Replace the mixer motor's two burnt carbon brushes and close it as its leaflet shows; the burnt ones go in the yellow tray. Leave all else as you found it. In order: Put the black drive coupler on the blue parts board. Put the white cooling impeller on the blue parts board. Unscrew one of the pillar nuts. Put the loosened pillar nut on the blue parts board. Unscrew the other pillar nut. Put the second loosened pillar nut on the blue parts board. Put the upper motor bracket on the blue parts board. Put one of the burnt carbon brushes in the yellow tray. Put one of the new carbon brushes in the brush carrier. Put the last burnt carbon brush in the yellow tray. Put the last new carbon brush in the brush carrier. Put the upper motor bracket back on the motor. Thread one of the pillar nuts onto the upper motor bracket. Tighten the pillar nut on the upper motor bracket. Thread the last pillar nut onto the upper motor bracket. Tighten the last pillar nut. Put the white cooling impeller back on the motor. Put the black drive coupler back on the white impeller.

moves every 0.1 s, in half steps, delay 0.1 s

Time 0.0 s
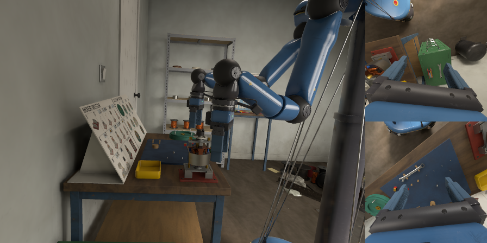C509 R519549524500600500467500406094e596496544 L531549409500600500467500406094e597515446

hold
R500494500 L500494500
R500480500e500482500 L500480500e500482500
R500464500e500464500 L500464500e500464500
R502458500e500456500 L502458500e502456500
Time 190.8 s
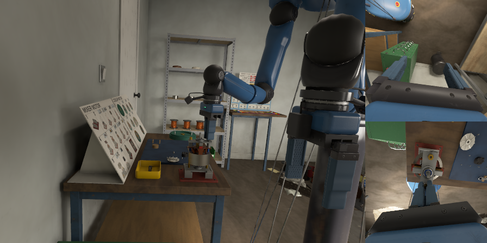C509 R529549461500600500466500594009e590504510 L556539339500600500508500400094e603505399

R500502500500614500500
R500502500500618500500
R500502500500618500500
R500502500500618500500
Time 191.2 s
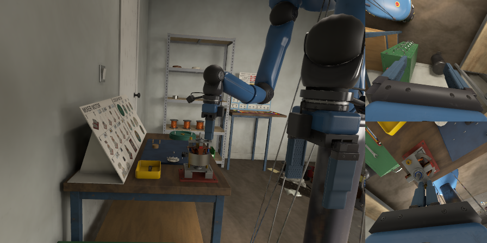C509 R529549461500600500542500591009e590504510 L556539339500600500508500400094e603505399

R500502500500620500500
R500502500500620500500
R500502500500618500500
R500502500500618500500
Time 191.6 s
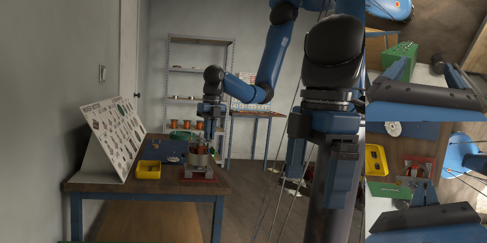C509 R529549461500600500597500524009e590505510 L556539339500600500508500400094e603505399

R500502500500618500500
R500502500500618500500
R500502500500618500500
R500502500500618500500
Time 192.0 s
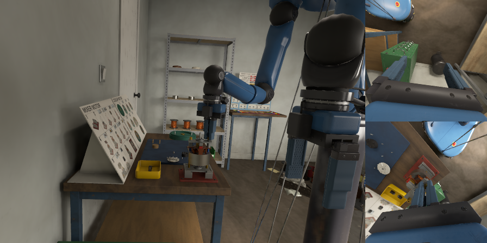C509 R529549461500600500580500440009e590505510 L556539339500600500508500400094e603505399

R500502500500618500500
R500502500500618500500
R500502500500618500500
R500502500500620500500
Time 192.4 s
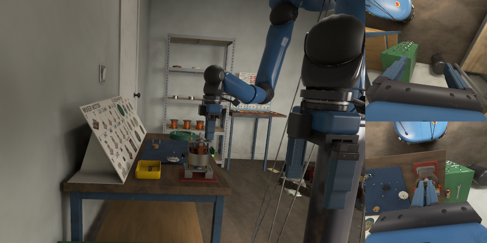C509 R529549461500600500503500400009e590505510 L556539339500600500508500400094e603505399

R500502500500620500500
R500502500500618500500
R500502500500618500500
R500500500500618500500
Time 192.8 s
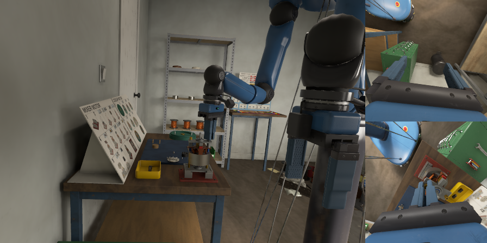C509 R529549461500600500424500435009e590505510 L556539339500600500508500400094e603505399

R500500500500618500500
R500500500500618500500
R500498500500618500500
R500498500500610500500
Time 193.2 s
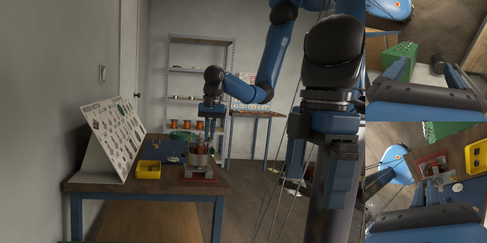C509 R529549461500600500402500519009e590505510 L556539339500600500508500400094e603505399

R500498500500568500500
hold
hold
R500498500500500500500
